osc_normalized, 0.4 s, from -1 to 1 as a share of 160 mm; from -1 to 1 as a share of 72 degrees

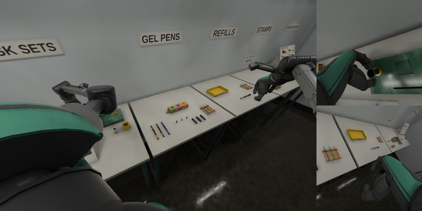R 728 -92 267, 0 -1 -100, 100 9 0, 26, tips 16 19 107, 16 76 108, 6 43 75, -10 40 66, -22 39 60. L 211 764 96, -5 -34 -94, -14 -93 34, 34, tips 15 -22 125, 24 -71 125, 6 -71 126, -10 -40 66, -21 -39 60. Base. Head 35 38. Camera 84 50 580, 63 45 -63, 57 -82 -2

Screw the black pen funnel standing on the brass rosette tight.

[0.000, 0.000, 0.000, 0.000, 0.000, 0.000, 0.44, 0.000, 0.000, 0.000, 0.000, 0.000, 0.000, 0.000, 0.000, 0.000, 0.000, 0.000, 0.000, 0.000, 0.000, 0.000, -0.017, -0.006, 0.001, 0.006, 0.000, 0.597, 0.49, 0.001, -0.036, -0.001, 0.000, 0.031, 0.000, 0.000, 0.034, 0.000, 0.000, 0.000, 0.000, 0.000, 0.000, 0.000, 0.000, 0.000, 0.000, 0.000, 0.000]
